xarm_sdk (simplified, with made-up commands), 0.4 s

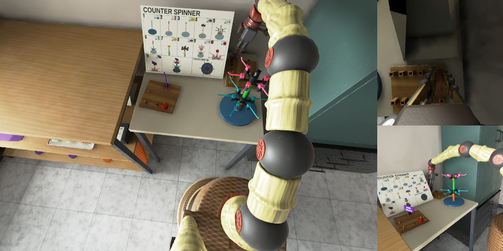R 807 144 61, -2 21 -98, 99 10 0, 20. Base. Camera 39 207 731, 40 10 -91, 24 -97 0
arm.set_servo_cartesian([807.3, 143.5, 60.7, 180.0, -12.0, 96.0])
arm.set_gripper_position(126)
base.move(0.0, 0.0, 0.0)

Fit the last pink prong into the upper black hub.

arm.set_servo_cartesian([807.2, 143.5, 54.6, 179.9, -12.0, 96.0])
arm.set_gripper_position(0)
base.move(-0.1, 0.0, 0.0)
